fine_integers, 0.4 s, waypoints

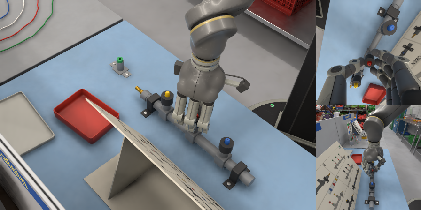R 598 -313 103, 0 0 -100, 100 5 0, 27, tips 0 -23 175, 30 16 176, 0 27 178, -30 16 176. Camera 1212 -143 865, -60 -27 -76, -44 90 3
59766,-31305,10347,21596,22815,-8,2672,0,-2272,17515,3034,1629,17610,0,2730,17847,-3034,1636,17613

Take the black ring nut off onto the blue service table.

59953,-31484,10453,10087,29723,-17,1175,0,-1362,17193,3034,1653,17617,0,1573,17524,-3034,1659,17619
